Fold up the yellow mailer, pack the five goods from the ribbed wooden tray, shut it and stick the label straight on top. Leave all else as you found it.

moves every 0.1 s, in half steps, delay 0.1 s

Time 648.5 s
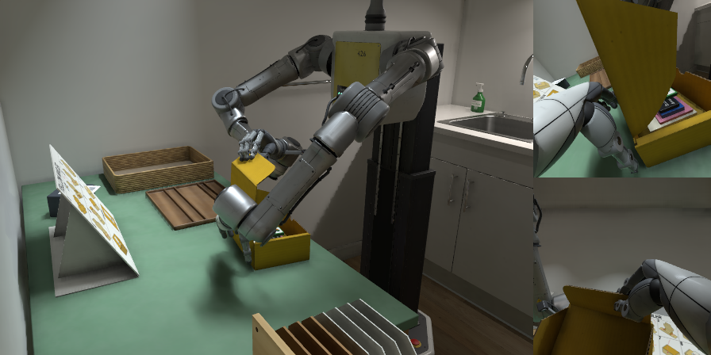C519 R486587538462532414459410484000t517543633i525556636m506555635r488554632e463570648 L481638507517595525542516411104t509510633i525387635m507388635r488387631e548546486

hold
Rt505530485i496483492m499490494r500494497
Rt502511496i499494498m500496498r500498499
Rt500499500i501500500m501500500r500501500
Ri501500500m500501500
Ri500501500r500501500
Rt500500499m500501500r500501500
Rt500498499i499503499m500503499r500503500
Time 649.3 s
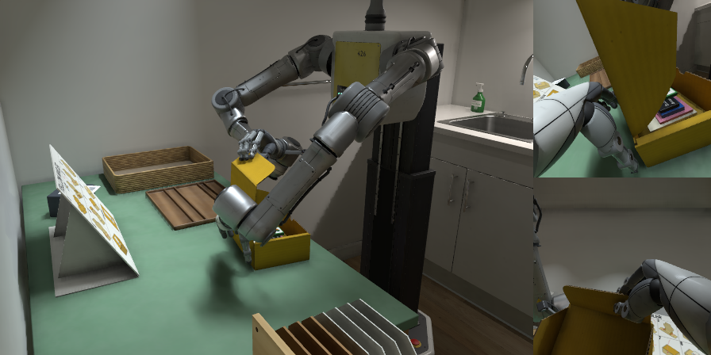C519 R486587538461533414459410484001t517540634i525558637m506557636r488556632e463570649 L481638507517595525542516411104t509510633i525387635m507388635r488387631e548546486

Rt499494500i500508499m500509500r500508499
Rt498491501i500512499m500511500r501509499
Rt498490501i500511499m500511500r501509499
Rt498489501i500510500m500510500r500511500
Rt498489500i500509500m500510500r500512500
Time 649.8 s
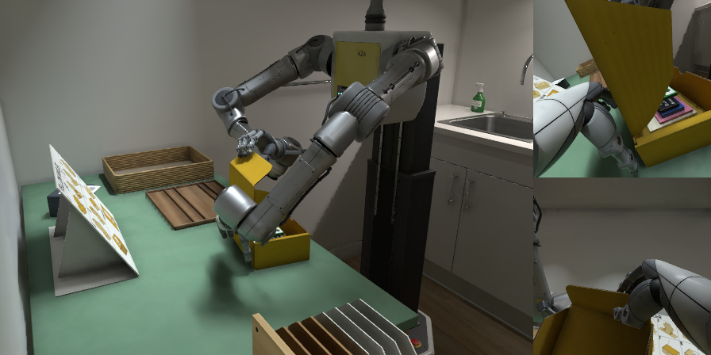C519 R486588538461533414459410484025t515530634i524571635m507570635r489567631e463570648 L481638507517595525542516411104t509510633i525387635m507388635r488387631e548546486

Rt498489500i500510500m500510500r500513501
Rt498490500i500510500m500510500r500513500
Rt498490500i500510500m500511500r500512500
Rt498489499i500510500m500511500r500511500
Rt498489499i500510500m500511500r500511500
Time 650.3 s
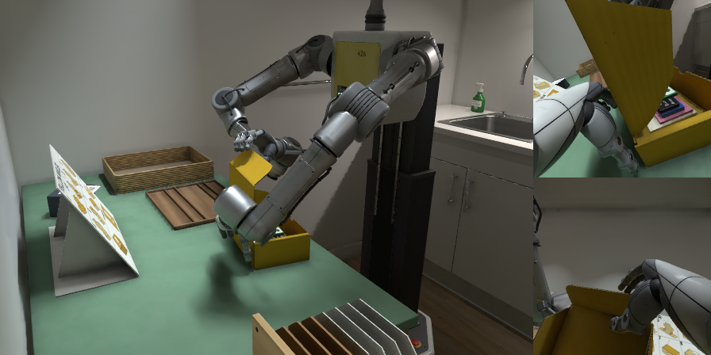C519 R486588538461533414459410484058t512513634i525587635m507587635r489588631e463570648 L481638507517595525542516411104t509510633i525387635m507388635r488387631e548546486

Rt499493500i500508500
hold
Rt500501500
Rt500501500
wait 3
R504496505
R516486508502500495500
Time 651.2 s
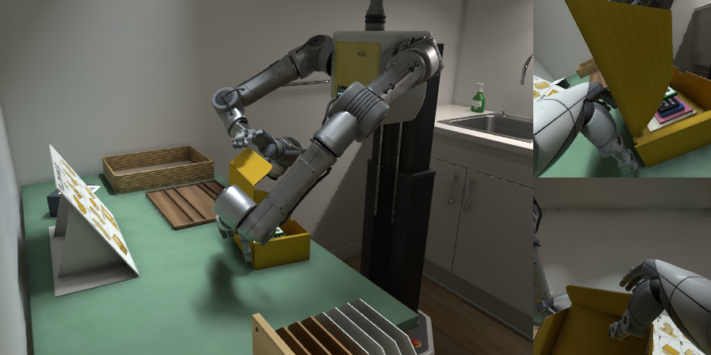C519 R486587538461533414459410484075t511505634i525597635m507596635r489597631e463570648 L481638507517595525542516411104t509510633i525387635m507388635r488387631e548546486

R529474512503500490500
R540460514505500485500e500498496
R542448509508500477500e499494487
R522442491513500462500e494484485
R495442472516498448500e488470486
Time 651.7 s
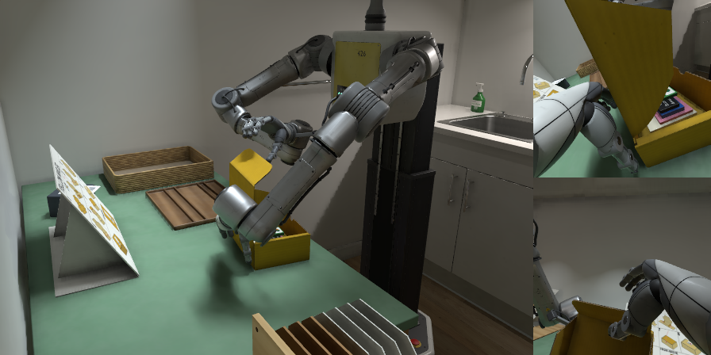C519 R495578540468543416445419479075t511505634i525597635m507596635r489597631e463570648 L481638508517595525542516411104t509510633i525387635m507388635r488387631e548546486

R472448457519498441500e483460490
R455454452519498436500e480452493
R446466453518498437500e478448500
R442482457518498437500e480450504
R436516463519500441500e485466510
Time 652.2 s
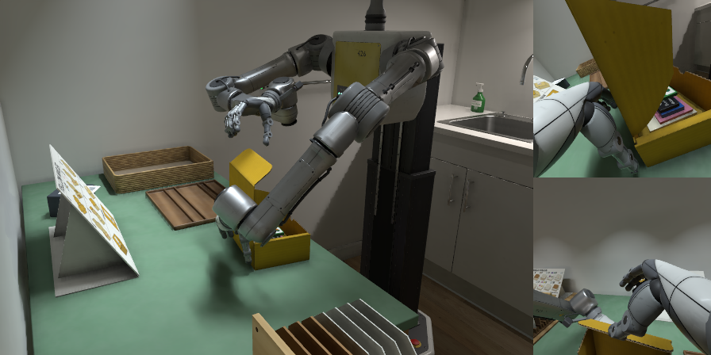C519 R486569527503568426412467466075t511505634i525597635m507596635r489597631e458559645 L481638507517595525542516411104t509510633i525387635m507388635r488387631e548546486

R434544475519502447500e491482515
R454532488511502468500e496492510
hold
hold
hold
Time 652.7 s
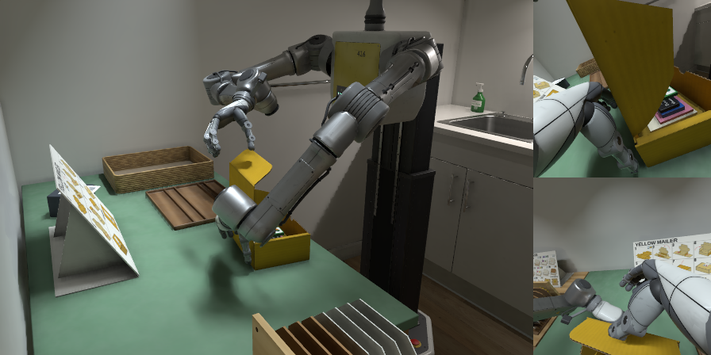C519 R476575522526571434407500464075t511505634i525597635m507596635r489597631e456554647 L481638507517595525542516411104t509510633i525387635m507388635r488387631e548546486

R508524503502500495500
R519548505504500490500
R536544514501500493500
R549532521e512532504
R555530523e513530499
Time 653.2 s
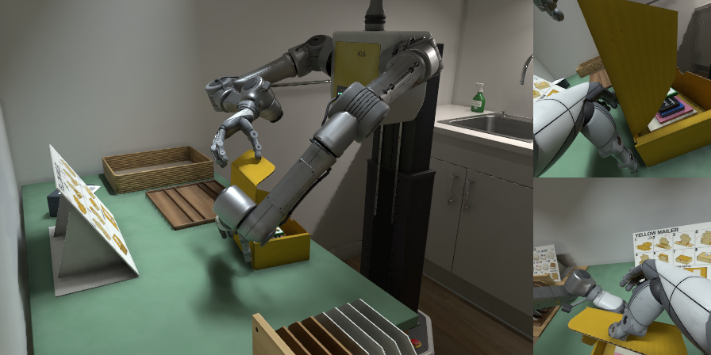C519 R482583524529571435407505464075t511505634i525597635m507596635r489597631e458559647 L481638507517595525542516411104t509510633i525387635m507388635r488387631e548546486

R554532521500500500500e514534498
R554536521e517536500
R551536520
R549540519
R546544518501500502500
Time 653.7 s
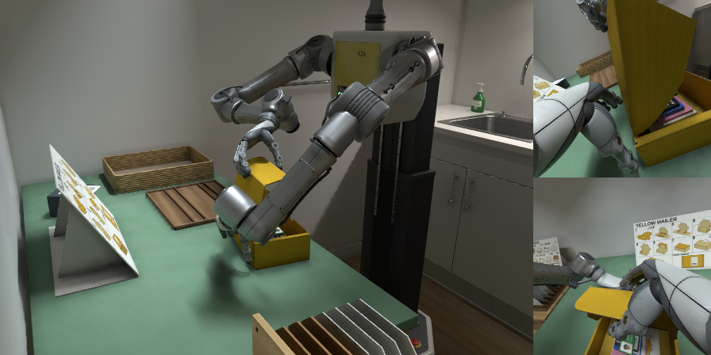C519 R496593530528571435407505464075t511506634i525597635m507597635r489598631e462569647 L481638507517595525542516411104t509510633i525387635m507388635r488387631e548546486

R545546516499500503500e522540502
R541546516496500506500e523538504
R534540514494500517500r499497500
R527536513491500525500r499494501
R523534510490498528500m499496500r498493501
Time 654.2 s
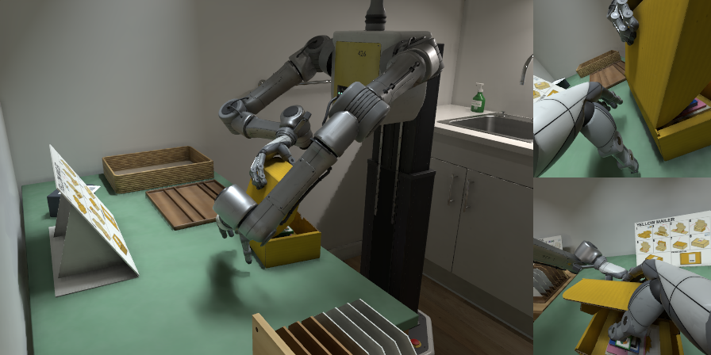C519 R506603534520571432407493465079t511503634i525597635m508600635r490602631e469580647 L481638508517595525542516411104t509510633i525387635m507388635r488387631e548546486

R518532508489498530500t500503500i500499500m498495500r498492501e520528503
R513534506488498529500m498495500r498491501e519522503
R506536504489498526500t500503501m499495501e515520505 L501498502
R486536497t500503501r499492501e504508511
R466538490498500494500t501504501m500496500e493496516
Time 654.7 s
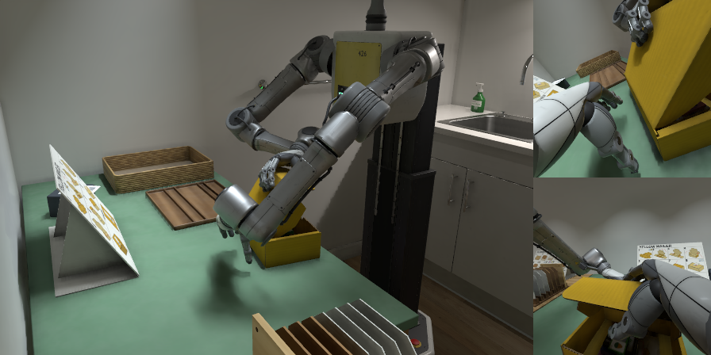C519 R510610535499567426414462467078t511503633i525597635m506598636r489599631e475588647 L481638508517595525542516411104t509510633i525387635m507388635r488387631e548546486

R455536486501498482500
R455532486505498474500i500498501m500497500r499496501
R473520492504498479500t501509501i500494501m500495500r499496501 Li501500500
R490514497t501518501i499490501m499494500r499497501 Li503499500
Rt502527499i499485499m499491499 Li506498499
